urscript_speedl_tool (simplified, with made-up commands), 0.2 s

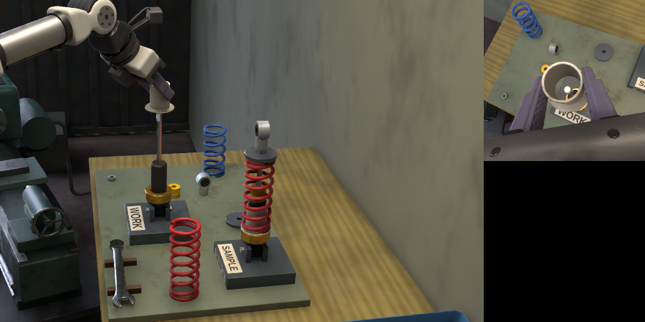R -133 478 1312, 46 75 49, 73 0 -68, 37. Base. Camera 798, 2 43 90, 100 -5 0

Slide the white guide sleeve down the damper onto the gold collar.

speedl(in_tool([-0.106, -0.006, 0.119, -0.03, 0.00, 0.03]), a=5)
rq_move(187)
set_base([0.000, 0.000, 0.00])
